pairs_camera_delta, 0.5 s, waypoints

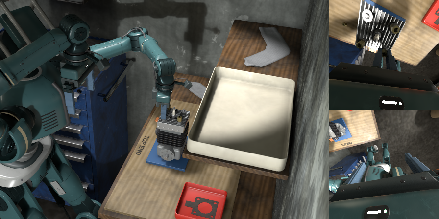R -230 -33 1229, -3 80 60, -29 57 -77, 110. L -3 19 1686, -3 80 60, -12 59 -80, 13. Base. Camera 1240, 3 -80 -60

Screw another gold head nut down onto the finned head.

R: position x=+0 y=+0 z=+0 | L: position x=+0 y=+0 z=+0 rotation rx=-0.9 ry=+14.1 rz=+9.8 grip=+15 | base forward=+0 left=+0 turn_left=+0.0
